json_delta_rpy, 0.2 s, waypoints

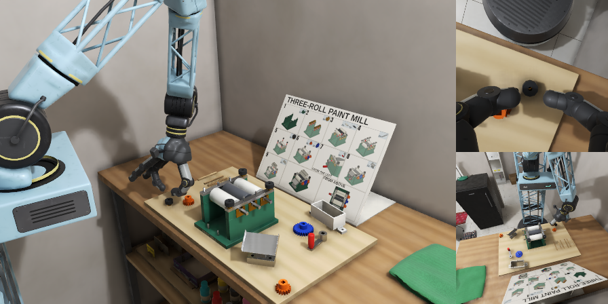R 426 213 60, -27 -7 -96, -48 88 7, 27, tips 0 -27 158, 30 124 157, 0 24 160, -30 124 158. Base. Camera 84 -971 720, 39 83 -41, 89 -45 -6

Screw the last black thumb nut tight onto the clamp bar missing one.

{"arm": {"position": {"x": 0.2, "y": -0.9, "z": -5.1}, "rotation": {"roll": 0.0, "pitch": 0.0, "yaw": -0.1}, "thumb": {"thumb_x": 0.0, "thumb_y": -0.3, "thumb_z": 0.1}, "index": {"index_x": 0.0, "index_y": 0.0, "index_z": -0.1}, "middle": {"middle_x": 0.0, "middle_y": 0.4, "middle_z": -0.1}, "ring": {"ring_x": 0.0, "ring_y": 1.4, "ring_z": -1.0}}}
